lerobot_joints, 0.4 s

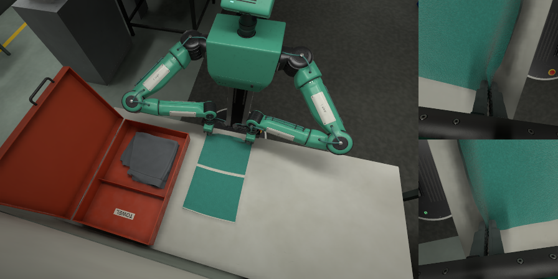R joints 73 35 -110 136 -127 82 17, 328 -107 834, 9 1 -100, 100 1 9, 4. L joints 68 39 -105 137 52 -85 13, 331 122 834, 10 -1 -100, -100 0 -10, 4. Torso joints 657. Base. Camera 898 87 1944, -42 -15 -89, -26 96 -4
{"right_j1.pos": 72.9, "right_j2.pos": 34.6, "right_j3.pos": -109.6, "right_j4.pos": 136.2, "right_j5.pos": -126.7, "right_j6.pos": 82.2, "right_j7.pos": 16.8, "right_grip.pos": 3, "left_j1.pos": 68.2, "left_j2.pos": 38.9, "left_j3.pos": -104.9, "left_j4.pos": 137.1, "left_j5.pos": 51.6, "left_j6.pos": -84.8, "left_j7.pos": 13.0, "left_grip.pos": 4, "t1.pos": 657.1, "forward.pos": 0.0, "left.pos": 0.0, "turn_left.pos": 0.0}

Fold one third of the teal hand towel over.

{"right_j1.pos": 77.5, "right_j2.pos": 36.0, "right_j3.pos": -104.7, "right_j4.pos": 134.4, "right_j5.pos": -114.9, "right_j6.pos": 82.3, "right_j7.pos": 11.6, "right_grip.pos": 5, "left_j1.pos": 73.0, "left_j2.pos": 39.5, "left_j3.pos": -99.9, "left_j4.pos": 135.3, "left_j5.pos": 63.5, "left_j6.pos": -85.3, "left_j7.pos": 8.0, "left_grip.pos": 0, "t1.pos": 657.1, "forward.pos": 0.0, "left.pos": -0.1, "turn_left.pos": 0.0}
